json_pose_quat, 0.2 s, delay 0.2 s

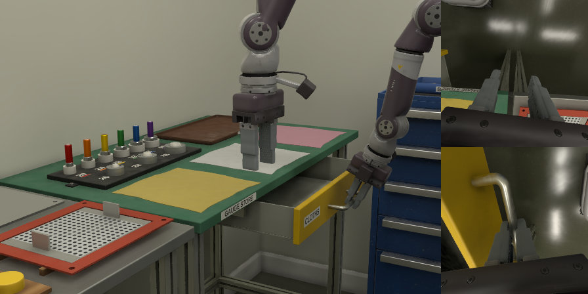R 397 -99 762, 39 0 -92, -92 -1 -39, 12. L 410 411 989, -1 -1 -100, 11 99 -1, 44. Base. Camera -58 1333 1262, 50 -84 -23, -86 -51 -1
{"right": {"position": [0.397, -0.099, 0.762], "rotation": [0.143, -0.695, 0.690, -0.141], "gripper": 0.012}, "left": {"position": [0.410, 0.411, 0.989], "rotation": [0.004, -0.055, -0.998, 0.005], "gripper": 0.044}, "base": [0.000, 0.000, 0.000]}

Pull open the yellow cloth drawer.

{"right": {"position": [0.381, -0.099, 0.760], "rotation": [0.139, -0.693, 0.693, -0.140], "gripper": 0.000}, "left": {"position": [0.409, 0.411, 0.990], "rotation": [0.004, -0.055, -0.998, 0.004]}}
